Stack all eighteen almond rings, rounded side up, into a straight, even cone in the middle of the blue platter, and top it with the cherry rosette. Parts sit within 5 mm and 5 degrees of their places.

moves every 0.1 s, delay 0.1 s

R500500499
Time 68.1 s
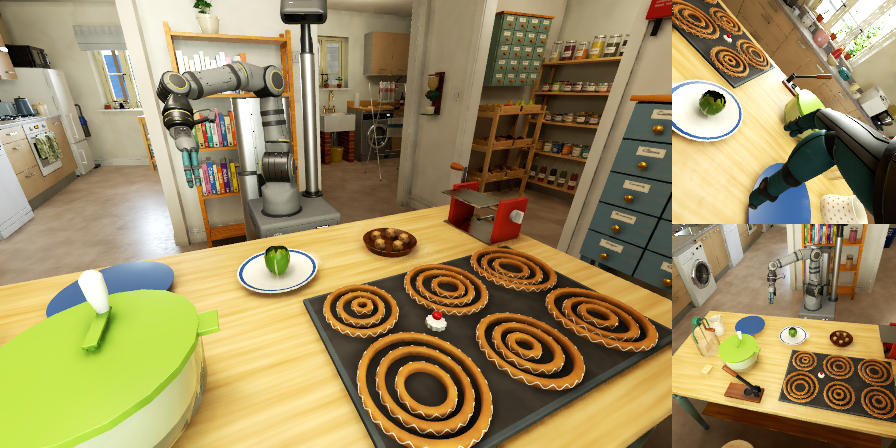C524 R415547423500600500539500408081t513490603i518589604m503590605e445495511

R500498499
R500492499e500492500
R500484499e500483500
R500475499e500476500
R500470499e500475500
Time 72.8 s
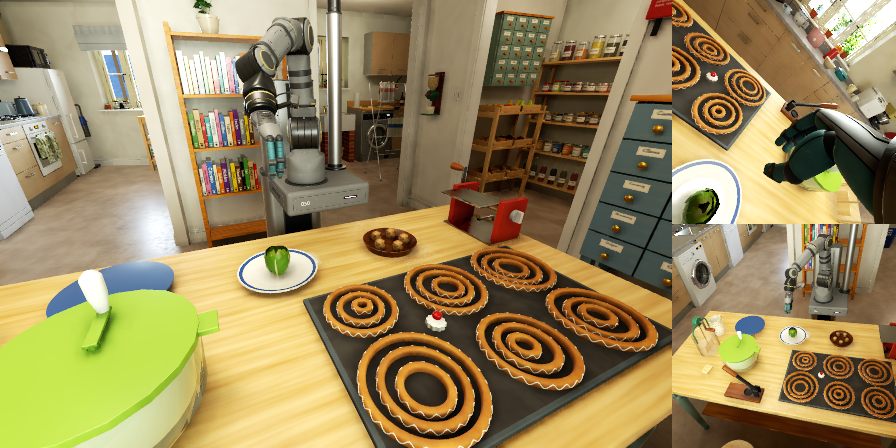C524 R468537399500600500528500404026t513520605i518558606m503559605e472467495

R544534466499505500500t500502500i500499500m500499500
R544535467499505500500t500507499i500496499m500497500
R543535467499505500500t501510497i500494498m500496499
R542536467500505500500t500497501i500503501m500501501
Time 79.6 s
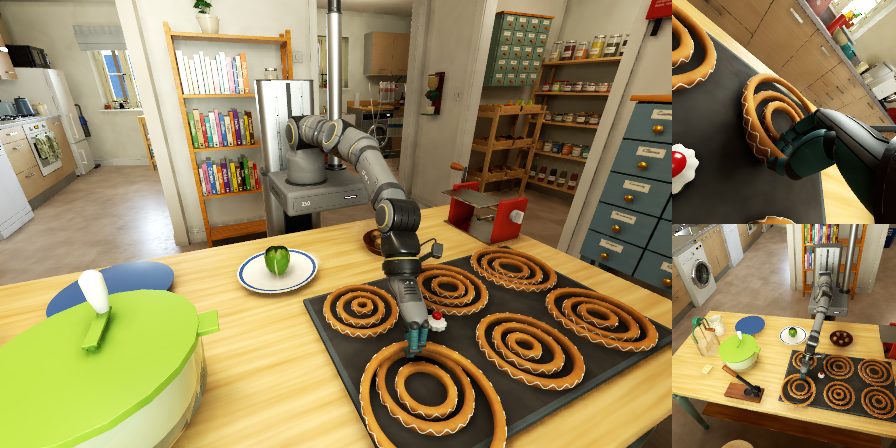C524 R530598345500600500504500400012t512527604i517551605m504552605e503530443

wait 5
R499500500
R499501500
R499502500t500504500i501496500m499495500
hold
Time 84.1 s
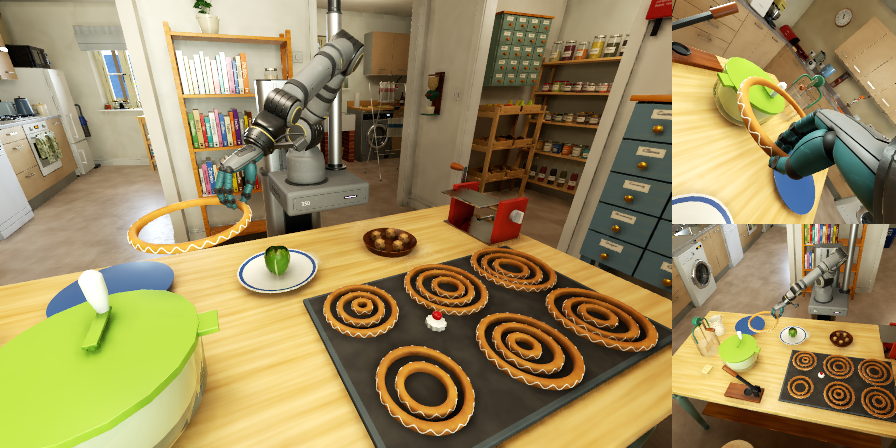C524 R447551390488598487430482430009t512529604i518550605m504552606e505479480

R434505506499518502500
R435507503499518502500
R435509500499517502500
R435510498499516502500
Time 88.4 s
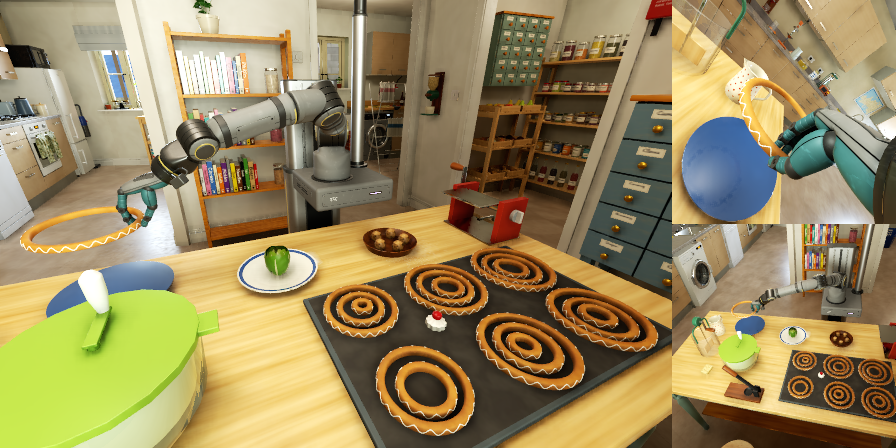C524 R395563394478597497404477486009t513529604i518550605m504551606e491508450

R500512500
R501516500
R501522501
R501526501
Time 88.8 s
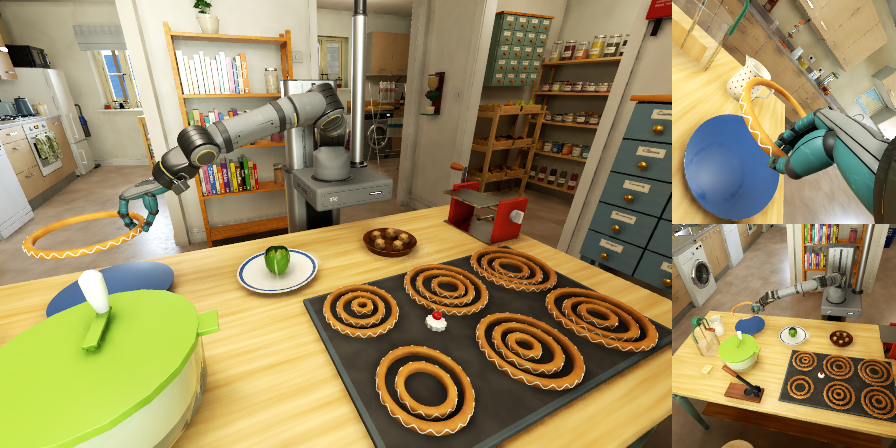C524 R395566394478597497404477486009t513529604i518550605m504551606e491510449

R500532501
R500535501
R500537501
R501535501
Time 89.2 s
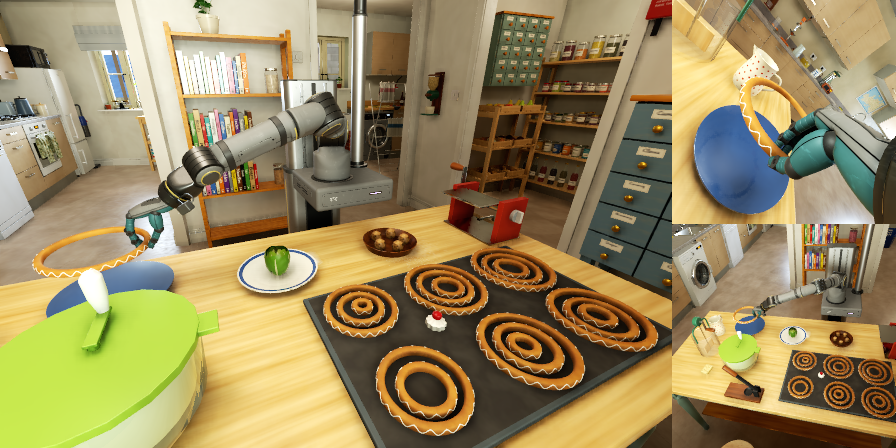C524 R395577394478597497404477486009t513529604i518550605m504551606e491516447

R500531500499501500500
R500525500
R500518500m500491495
R501512500
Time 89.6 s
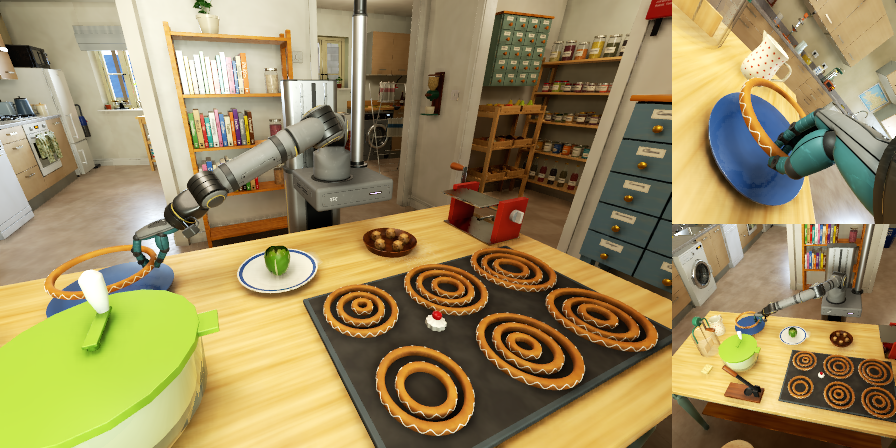C524 R395589394478597497403478487009t513529604i518550605m504551606e490523446

R501507500
hold
hold
hold
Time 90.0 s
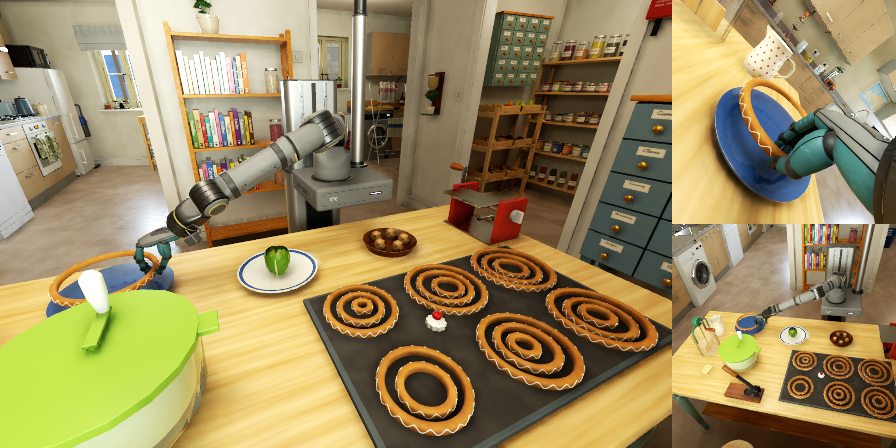C524 R395593394478597497403478487009t513529604i518550605m504551605e489525446

R500501501
R499503502500500499500
R499505503500500497500
R499505503500500496500
R499506502500500496500
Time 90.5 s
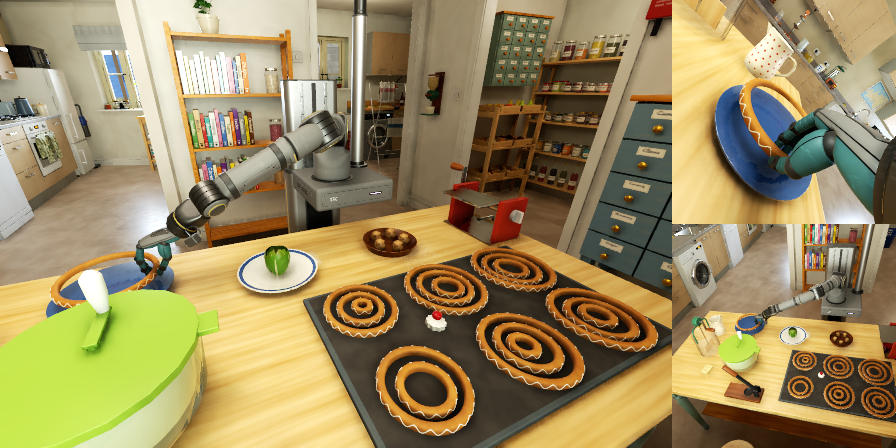C524 R395594395479598497403479487009t513529604i518550605m504551605e489525446

R499506502500500497500
R499507501
R499508501
R500509500
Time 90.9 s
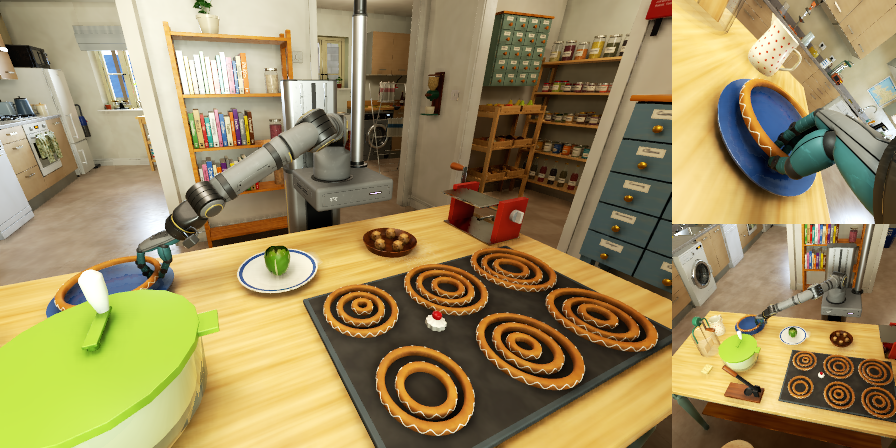C524 R395596395484599497402483487009t513529604i518550605m504551605e486524446

R501509500
R501507500
hold
hold
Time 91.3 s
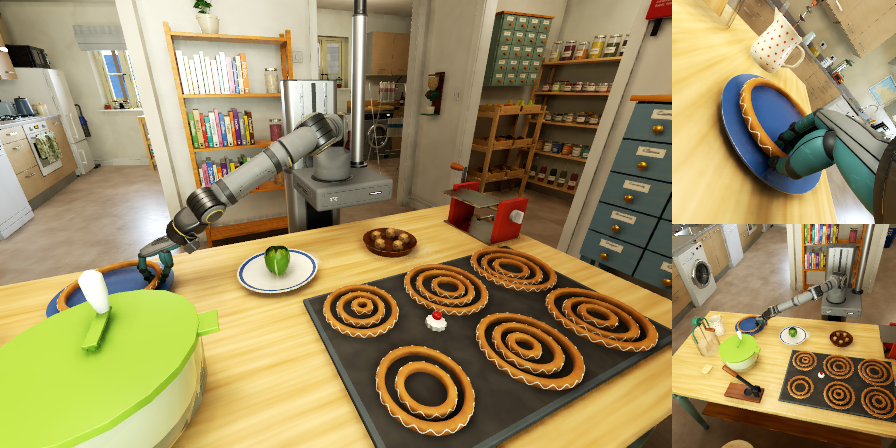C524 R395600395484599497402483487009t513529604i518550605m504551605e486527446

hold
R500499500
R501499500
hold
R502499500
R502499500
hold
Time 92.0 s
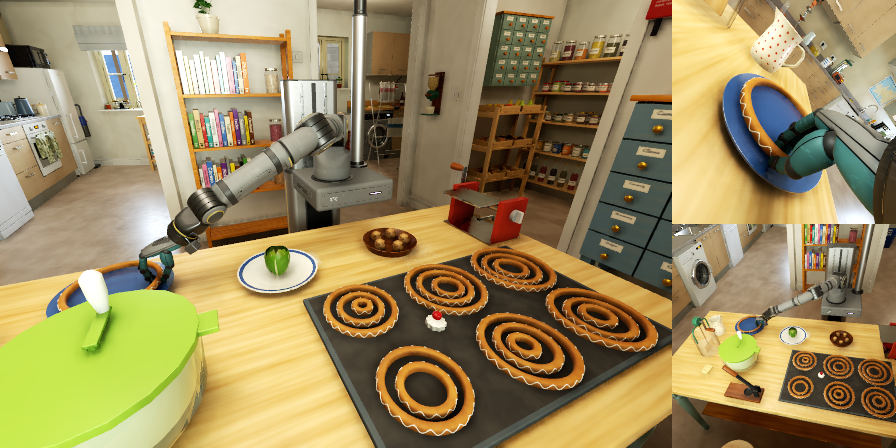C524 R395600395484599497402483487009t513529604i518550605m504551605e486526446

R501501500
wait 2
Rt501512496i499490496m500494497
Rt500504499i499497499m500498499
Rt500499500i500501500m500501500
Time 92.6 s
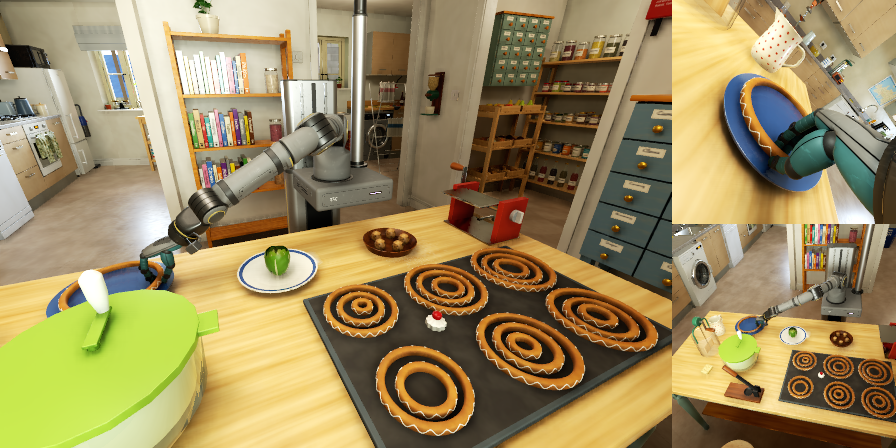C524 R395600395484599497402483487009t513529604i518550605m504552605e486526446

Rt500498500i500501500m500501500
Rt500497500i500501500m500501500
Rt500496500i500501499m500502499
Rt500495500i500503499m500503499
Rt500494501
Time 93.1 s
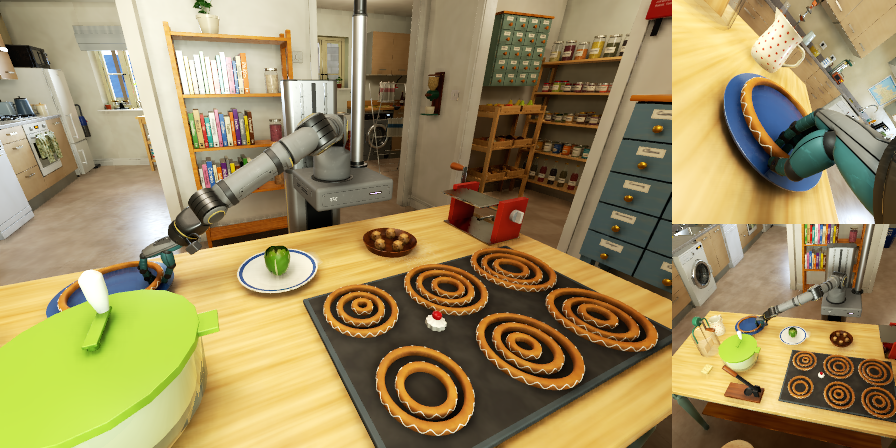C524 R395600395483599497402483487013t513528603i518553606m504554605e486526446

Rt500494501m500501500
Rt500494501
Rt500494501
Rt500494501
Rt500494501
hold
R500500499t499494501
R501496499
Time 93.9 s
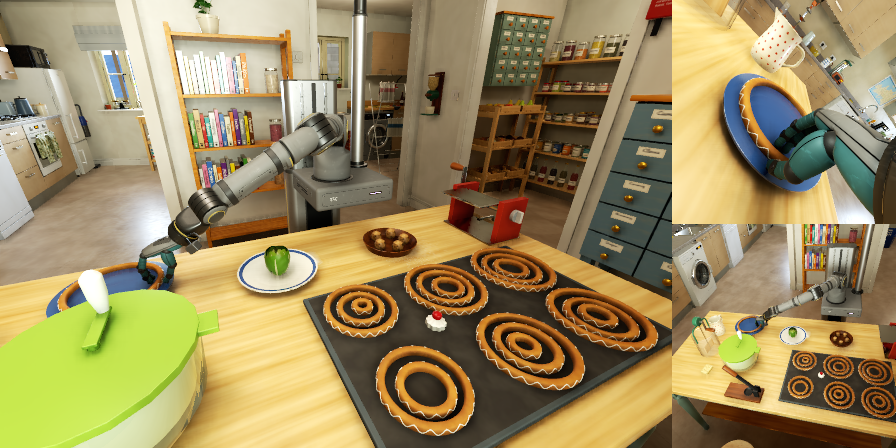C524 R395600395483599497402483487019t513524604i518555605m504556605e486526446

R502491499
R507483497500498499500t500497501
R513478494500495498500t500502500i500501500
R525480488500490497500t501504500
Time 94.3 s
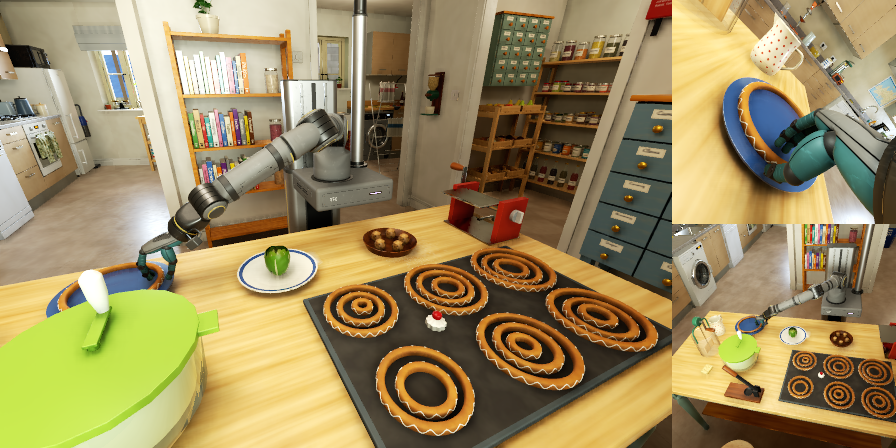C524 R397596395484599496402484486024t512519605i518555605m504556605e487524446

R536486484501485496500
R545491481501482496500
R550493479502479495500
R553494479502479495500
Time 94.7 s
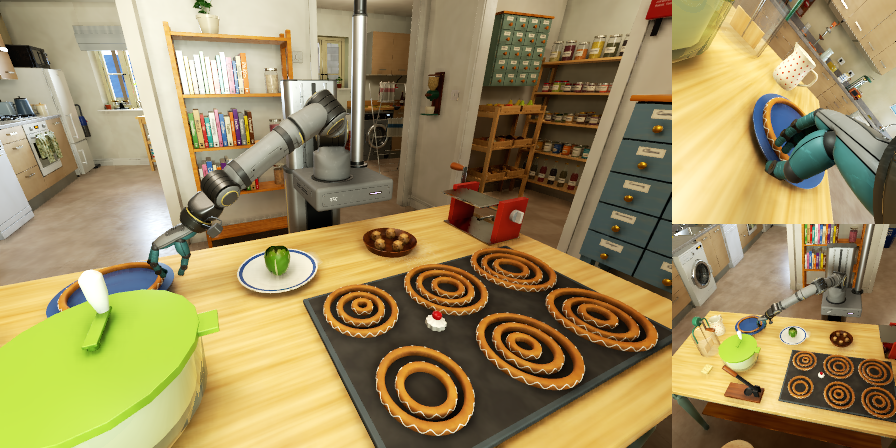C524 R410591389489599495406488468021t513523604i518556605m504556605e492514448

R554494480502478495500
R553495482503478496500
R553495484503478496500
R553495485503478496500
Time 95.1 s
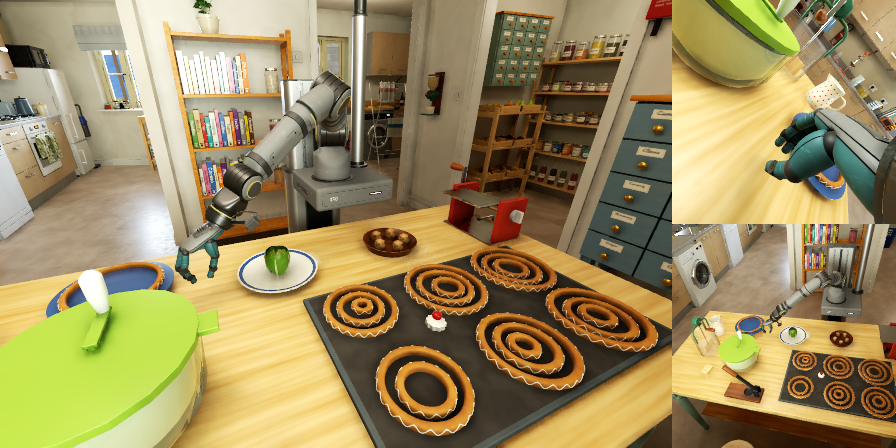C524 R427589383495600496416493446021t513523604i518556605m504556605e495504451

R553495487503478496500
R553496488503478497500
R553497489503478497500
R554497491503478498500
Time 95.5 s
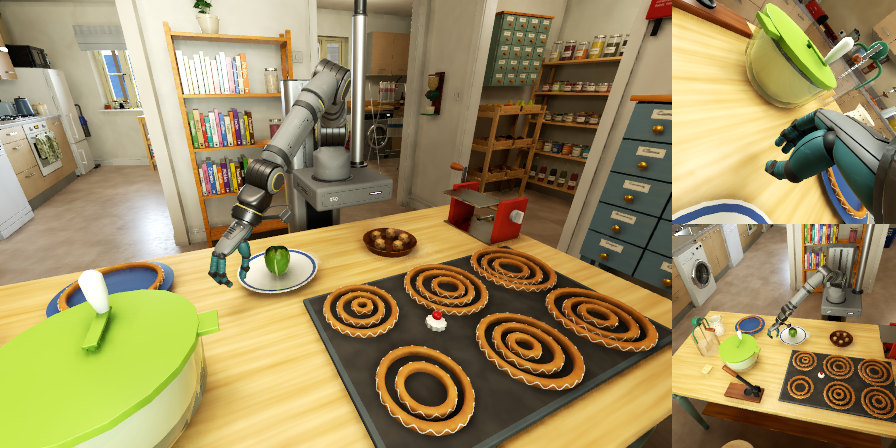C524 R449588378500600499436499423021t513523604i518556605m504556605e496497455

R553497493502478498500
R554497494502478498500
R553497495502478498500
R553498497503478498500
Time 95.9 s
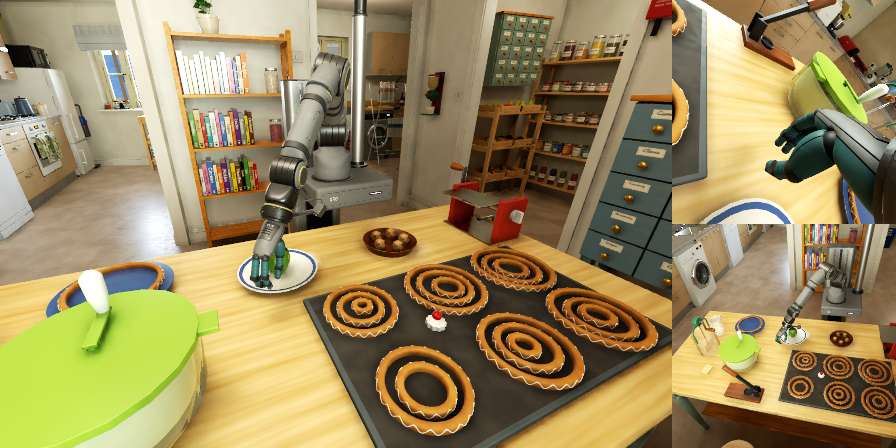C524 R469587376502600502460503408021t513523604i518556605m504556605e496492459

R553498499503478499500
R553499501502478499500
R553499502502478499500
R553499504501478499500
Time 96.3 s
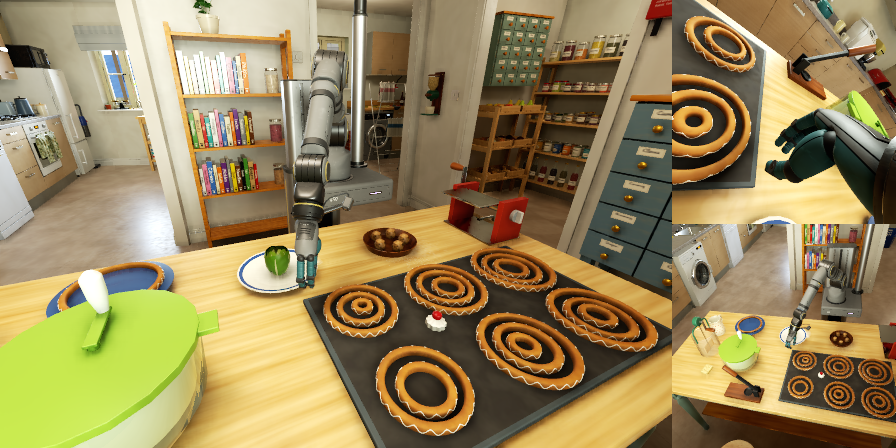C524 R488586376501600506487506401021t513523604i518556605m504556605e496490460

R553499505501478500500
R553500507501478500500
R553500509501478500500
R552501511501478499500
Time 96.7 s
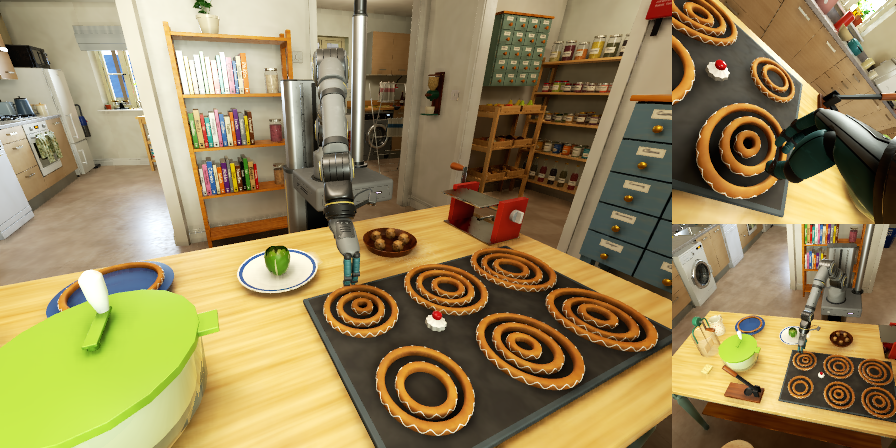C524 R507586378499600507514507401021t513523604i518556605m504556605e496489461

R552501512501477499500
R552501513500477499500
R552501514500478500500
R552501517500478500500
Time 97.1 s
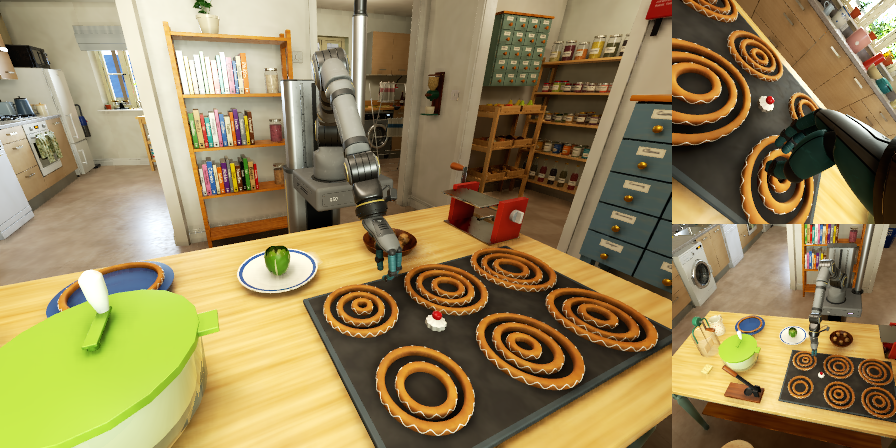C524 R526587383497600507542508409021t513523604i518556605m504556605e496489461

R552502519500478499500
R552502521499478499500
R551503522499478498500
R551503523499478499500
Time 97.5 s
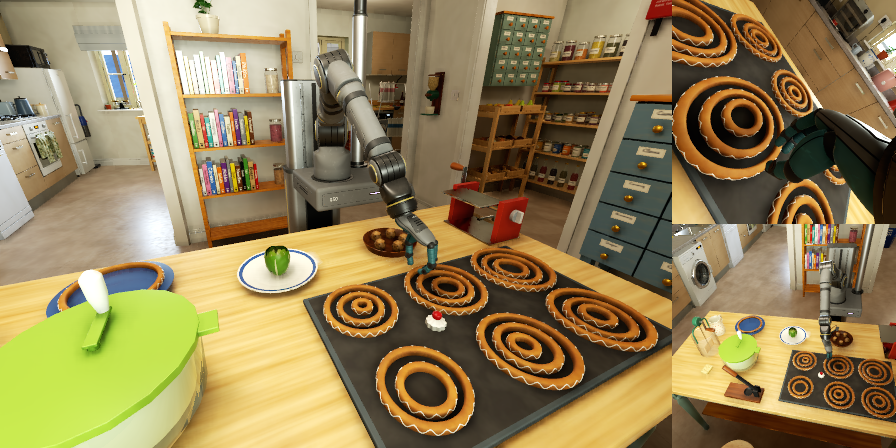C524 R545587390495600505565507424021t513523604i518556605m504556605e498490460

R550503524499478498500
R551503526499478498500
R550504528499478498500
R550504530499478498500
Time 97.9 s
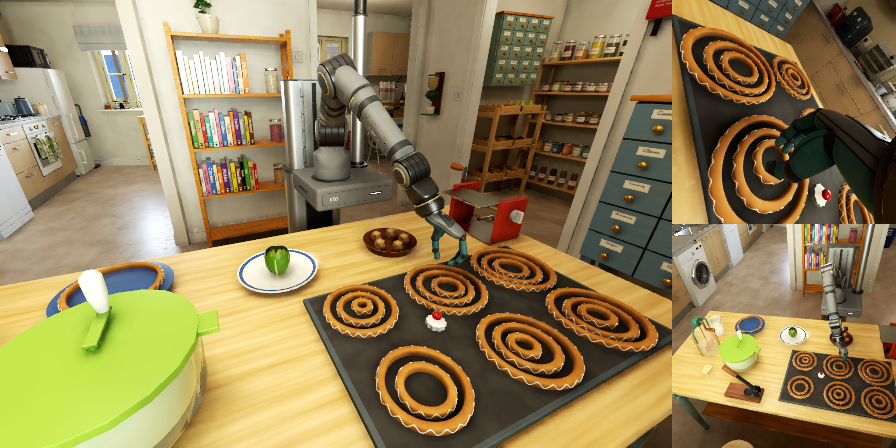C524 R563589399496600503583505445021t513523604i518556605m504556605e500493458

R549504531499478497500
R545505529499480497500
R538506526499482497500
R528507519499487498500
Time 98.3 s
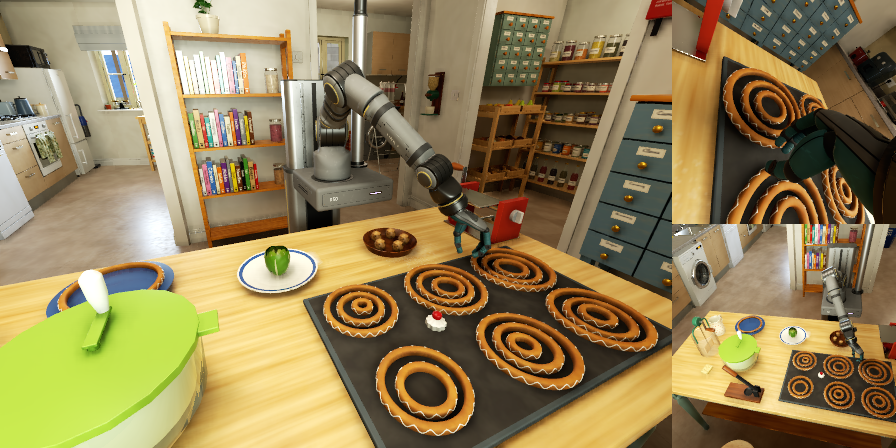C524 R580591410498600501595502468021t513523604i518556605m504556605e504498455

R518508513500492499500
R509505507500496499500
hold
hold
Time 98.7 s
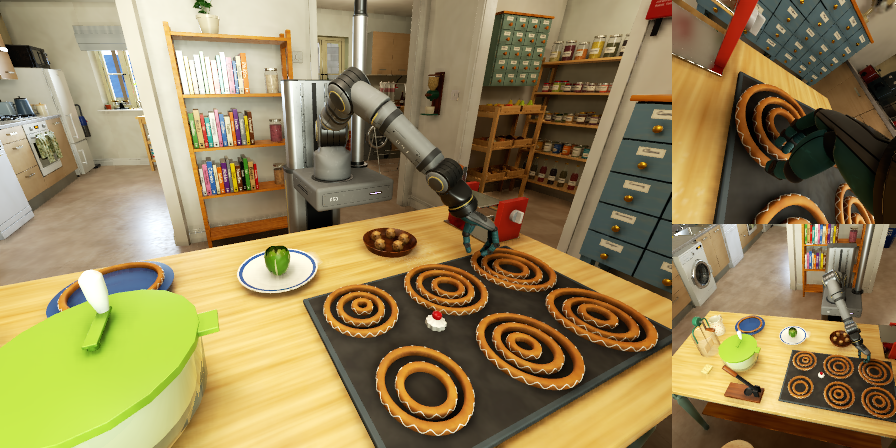C524 R587593415500600500598500478021t513523604i518556605m504556605e507502454

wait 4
R499500499
hold
hold
R499500500
hold
hold
R499507501
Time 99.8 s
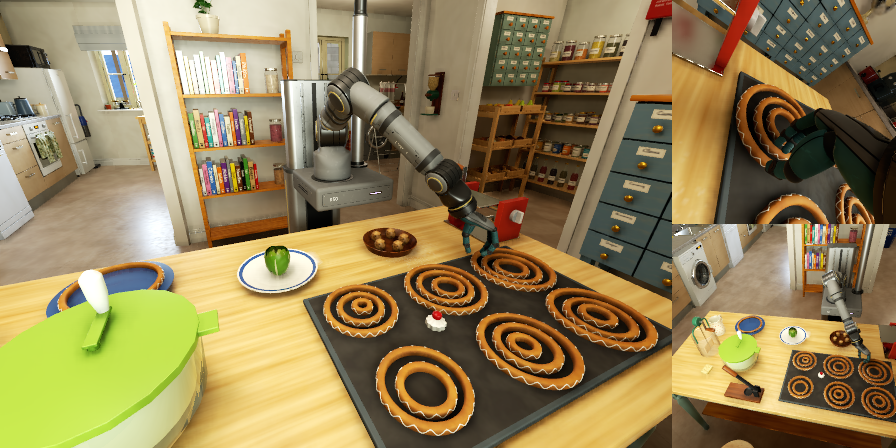C524 R587593415500600500598500478021t513523604i518556605m504556605e507502453

R498515502
R498519501
R498517500
R493511501
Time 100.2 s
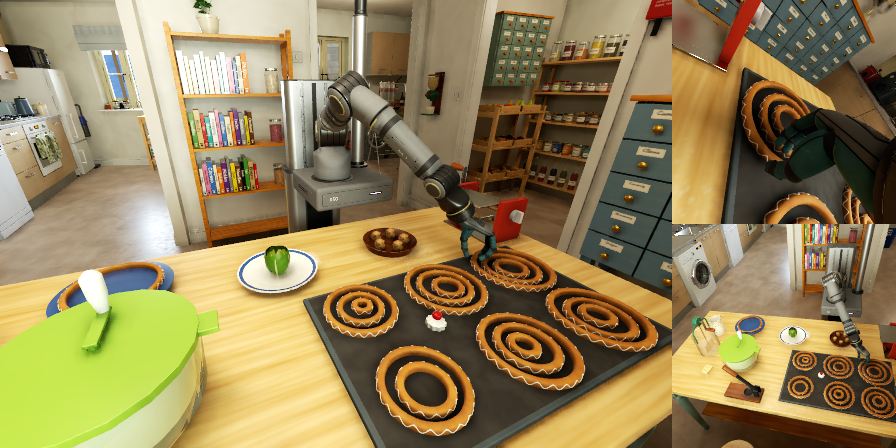C524 R586597415500600500598500478021t513523604i518556605m504556605e507504452

R488505503
R490502502
R497503501
R501504500
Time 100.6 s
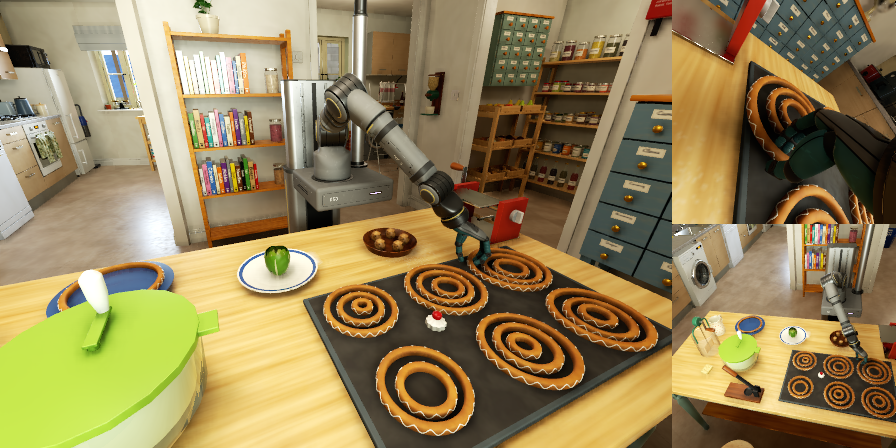C524 R583600416500600500598500478021t513523604i518556605m504557605e505505452

R501504500i499500501m499499501
R500504500
R500504500
hold
